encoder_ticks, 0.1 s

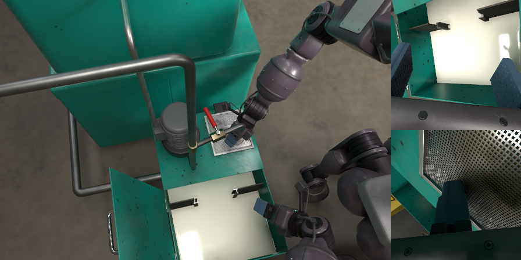R joints 27 54 -33 84 16 -3 -69, 509 -373 346, 56 32 -76, -64 -42 -64, 0. L joints 108 27 -122 110 -8 -57 42, 474 -84 498, 34 -57 -75, -79 26 -56, 94. Torso joints 32. Camera 727 12 1427, -8 -39 -92, -98 22 0
2356,2668,1673,3004,2233,2017,1259,0,3278,2356,658,3303,1960,1403,2529,94,32

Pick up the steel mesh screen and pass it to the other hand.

2355,2663,1675,3005,2230,2013,1257,0,3278,2356,658,3303,1960,1403,2529,94,32
